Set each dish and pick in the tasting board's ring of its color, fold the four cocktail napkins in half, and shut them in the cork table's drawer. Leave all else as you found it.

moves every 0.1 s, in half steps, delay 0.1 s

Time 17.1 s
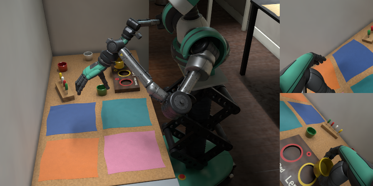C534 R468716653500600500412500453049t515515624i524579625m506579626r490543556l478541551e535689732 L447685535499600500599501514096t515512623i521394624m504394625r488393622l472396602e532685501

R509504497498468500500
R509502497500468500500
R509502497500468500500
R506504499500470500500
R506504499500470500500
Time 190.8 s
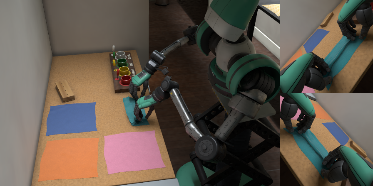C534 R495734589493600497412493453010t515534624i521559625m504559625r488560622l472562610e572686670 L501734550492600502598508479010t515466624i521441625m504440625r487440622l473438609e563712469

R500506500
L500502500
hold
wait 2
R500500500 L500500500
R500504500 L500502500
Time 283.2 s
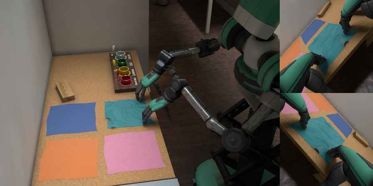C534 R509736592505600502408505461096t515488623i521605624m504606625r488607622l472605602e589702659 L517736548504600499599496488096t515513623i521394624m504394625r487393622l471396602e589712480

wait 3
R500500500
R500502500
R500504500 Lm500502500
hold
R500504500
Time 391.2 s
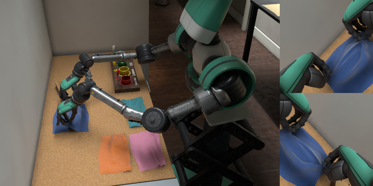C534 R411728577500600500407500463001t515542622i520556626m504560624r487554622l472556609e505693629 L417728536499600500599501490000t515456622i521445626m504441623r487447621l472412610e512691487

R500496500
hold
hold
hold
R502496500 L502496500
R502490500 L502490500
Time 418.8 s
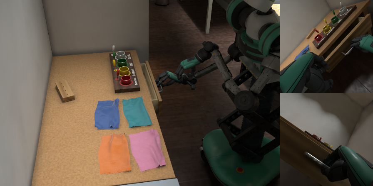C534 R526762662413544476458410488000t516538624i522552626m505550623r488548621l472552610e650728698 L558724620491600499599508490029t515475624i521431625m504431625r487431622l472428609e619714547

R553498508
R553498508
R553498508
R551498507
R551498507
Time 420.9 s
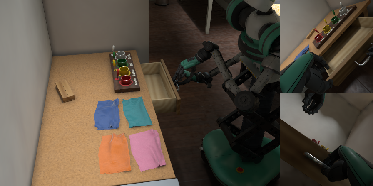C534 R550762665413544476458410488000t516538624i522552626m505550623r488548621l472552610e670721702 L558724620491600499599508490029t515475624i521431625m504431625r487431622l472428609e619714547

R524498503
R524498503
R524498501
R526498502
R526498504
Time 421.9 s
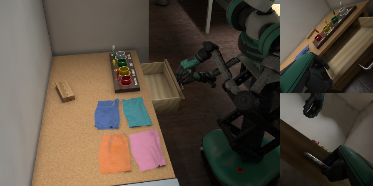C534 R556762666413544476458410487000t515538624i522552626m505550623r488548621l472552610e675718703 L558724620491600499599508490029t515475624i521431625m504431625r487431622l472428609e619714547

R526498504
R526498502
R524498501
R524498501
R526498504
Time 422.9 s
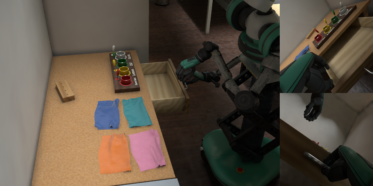C534 R563762667413544476458410487000t515538624i522552626m505550623r488548621l472552610e679715704 L558724620491600499599508490029t515475624i521431625m504431625r487431622l472428609e619714547

R526498502
R526498502
hold
hold
hold
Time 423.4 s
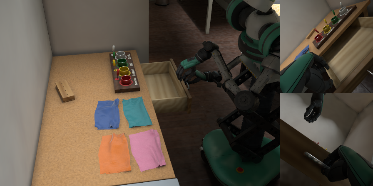C534 R565762667413544476458410487000t515538624i522552626m505550623r488548621l472552610e681714704 L558724620491600499599508490029t515475624i521431625m504431625r487431622l472428609e619714547

hold
B498500500
B496500500
B494500500
B492500500
B490500500
B488500500
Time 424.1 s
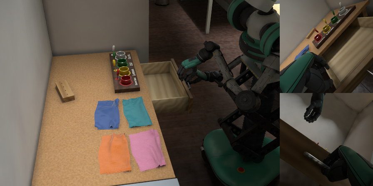C534 R567762667413544476458410487000t515538624i522552626m505550623r488548621l472552610e683714704 L560724620492600499599508490029t515475624i521431625m504431625r487431622l472428609e621714547

B486500500
B485500500
B484500500
B484500500
B483501500
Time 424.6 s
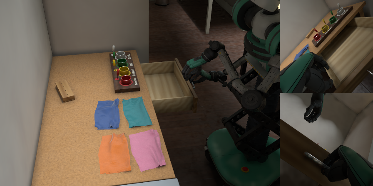C534 R574762668413544476458410487000t515538624i522552626m505550623r488548621l472552610e690714705 L567724621491600499599508490029t515475624i521431625m504431625r487431622l472428609e628714548

B483501500
R514498500 B482500500
B483500500
B484500500
B485500500
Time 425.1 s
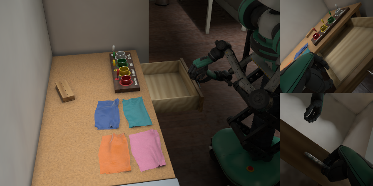C534 R583762670413544476458410487000t515538624i522552626m505550623r488548621l472552610e698714706 L575724622491600499599508490029t515475624i521431625m504431625r487431622l472428609e636714549

B486500500
B487500500
B489500500
B491500500
B493500500
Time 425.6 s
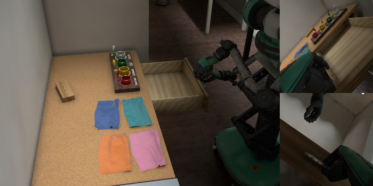C534 R590762671413544476458410487000t515538624i522552626m505550623r488548621l472552610e705714707 L582724623491600499599508490029t515475624i521431625m504431625r487431622l472428609e643714550

B495500500
hold
hold
hold
R500498500500500500500t503526489i497484493r500497499l501497499 Lt500503500i500497500m500497500r500497500l500497500
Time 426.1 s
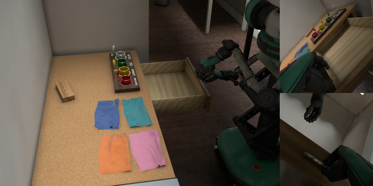C534 R592762671413544476458410487000t515538624i522552626m505550623r488548621l472552610e707714708 L584724624491600499599508490029t515475624i521431625m504431625r487431622l472428609e645714551

R498498500t501509497i499494498m500499499r500499500l500499500 Lt500509500i500492500m500491500r500492500l500492500
R498498500t500499500i500501500m500501500r500501500l500501500 Lt500514500i500486500m500486500r500488500l500488500
Rt499499500i499502500m500502500r500502500l499502500 Lt500517500i500483500m500484500r500484500l501486500
Rt500499500i500502500m500503501r500503500l499504500 Lt500513500i500487500m500488500r500487500
R498500500t500498500i500503500m500503501r500503500l499504500
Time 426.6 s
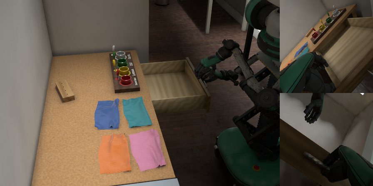C534 R592762671413544476458410487001t516535624i523553626m505550623r488549621l473554610e707714708 L584724624491600499599509490055t515488624i521418625m504418626r487419622l472416610e645714551

Rt500495500i500507500m500507501r500508500l500507500 Ll500497499
Rt500489500i499515501m500513501r500516501l501511499 Lm500499500
Rt500485500i499515500m500516501r500520501l501515499
Rt500483500i499516499m500517501r500520500l500515500
Rt500482500i499517499m500518501r500519499l500516500
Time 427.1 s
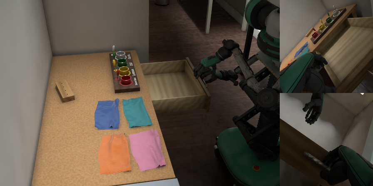C534 R591762671413544476458410487024t515526624i522566627m505563625r487564622l473566610e707715707 L584724624491600499599509490069t515496624i521411625m504411626r487411622l473411609e645714551

Rt500482500i499519499m500517501r500514500l500519499
Rt500488500m499515500r500514500
R500496500500498500500t500495500i500510500m499512500
R498496502500496500500i500507500m499511500r500510499
R498496502500492498500i500506500m500509500r500509499l500502500
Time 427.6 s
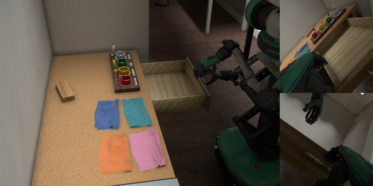C534 R592762671413544476458410487066t515504624i521587625m504584625r488585622l473590609e707714708 L584724624491600499599509490069t515496624i521411625m504411626r487411622l473410609e645714551

R499498504500490498500m500509500r500508499 L498500498
R501496504501488496500r500507500 L497500493500500502500
R505496507501486496500i500499500m500507500r500507500 L496502487499500506500
R509494507503484494500i500497500 L494502483499500508500
R515494510503482490500r499504500 L495502481499500508500
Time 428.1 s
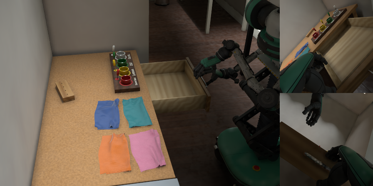C534 R593762672417545469457411484072t515504625i521592625m504592625r488591621l473590609e706712714 L584724622490599498599510490069t515496624i521411625m504411626r487411622l473410609e646714549

R521490511506484489500m500497501r499501500 L493500481499500508500
R523478511506488487500m500495501r500496501 L493500481499500510500
R521462509506492487500m500495500r500495501 L493500479499500510500
R513448506506496489500m500497500 L495502479499502510500
R504440503505498493500 L495502479499502508500
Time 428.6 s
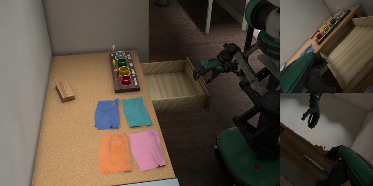C534 R598758674426555462451416475070t515504625i521590625m504591626r487592622l473590609e707703725 L582724618482598497598518490069t515496624i521411625m504411626r487411622l473410609e649714544

R494436497503502494500r500499500 L493502479499500508500
R487436492503506496500 L491500480499500508500
R481438491501508496500 L493500479499500510500
R477440491500508498500 L495500481499500510500
R474442486500508498500 L495502479499500510500
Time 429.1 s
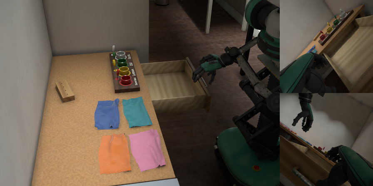C534 R597743673428560465446420474070t515504625i521589625m504589625r487590622l473590609e713697727 L580725612475597496596525489069t515496624i521411625m504411626r487411622l473410609e653713539

R472446482502508498500 L493502481499500508500
R471456476505506495500 L491502479499500508500
R470470468507506491500 L493500479499500508500
R468482457510504487500 L493502479499500510500
R465488451510504487500 L493502481499500510500
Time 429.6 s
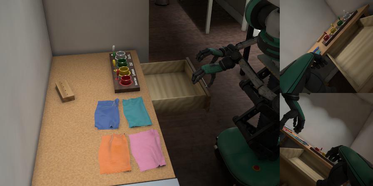C534 R590731668429564471441423475070t515504625i521589625m504589625r487590622l473590609e714702720 L578725607468594495594532488069t515496624i521411625m504411626r487411622l473410609e657711534

R461488446510502487500 L493502479499500510500
R461488446510502485500 L493500481499500508500
R461488446512502486500 L493502479499500508500
R463490446512502486500e443554445 L495502481499500508500
R463490446512502486500e428548464 L495502479499502510500
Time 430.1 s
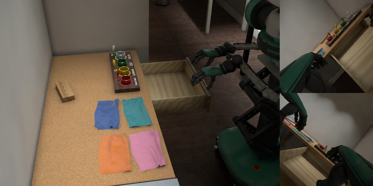C534 R581729655437575480431434470070t515504625i521589625m504589625r487590622l473590609e705717705 L576725602460592494591539488069t515496624i521411625m504411626r487411622l473410609e661710530

R461490448512504486500e418542478 L493500481501502510500
R461490448510504487500e412536479 L493502479499500510500
R463492450510504487500e412530479 L493502481499500508500
R470492455510502489500e419522485 L494502483499500506500
R475490464507500491500e428514494 L494500487499500506500
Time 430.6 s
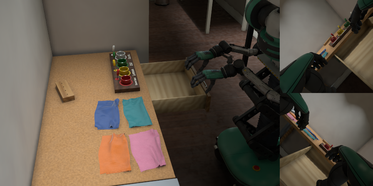C534 R571727643446583489423446466070t515504625i521589625m504589625r487590622l473590609e685727697 L574726597453588494588546487069t515496624i521411625m504411626r487411622l473410609e665707525

R483496475505500493500e445508502 L497500492
R490498486e463504505 L499500496499500504500
R497498493e483500506
R500498498500500500500 L500500498
R500498500
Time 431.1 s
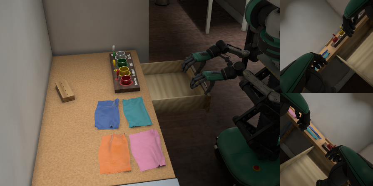C534 R567726637450586493420451465070t515504625i521589625m504589625r487590622l473590609e673729697 L573726595450586494586549487069t515496624i521411625m504411626r487411622l473410609e666707524

hold
hold
B501502500
B503507500
B507516500
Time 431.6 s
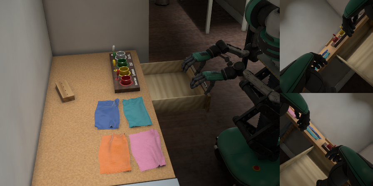C534 R567726637450586493420451465070t515504625i521589625m504589625r487590622l473590609e672729697 L573726595450586493586549487069t515496624i521411625m504411626r487411622l473410609e666706524

B512525500
B516534499
B520541499
B523548499
B526553500
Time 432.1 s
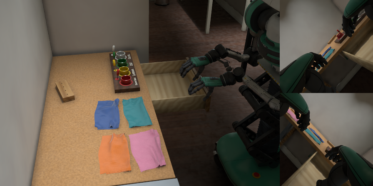C534 R562726621450586493420451465070t515504625i521589625m504589625r487590622l473590609e668729683 L568726579450586493586549487069t515496624i521411625m504411626r487411622l473410609e662706510

B528559499
R500500498 B530563499
B531566499
B532567499
B533568499
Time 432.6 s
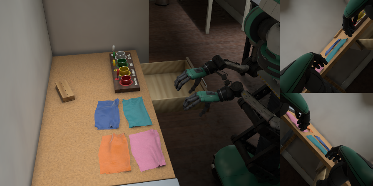C534 R552726588450586493420451465070t515504625i521589625m504589625r487590622l473590609e659729652 L557726546450586494586549486069t515496624i521411625m504411626r487411622l473410609e652706478

B533568499
B531566499
B530563499
B528559499
B526554500
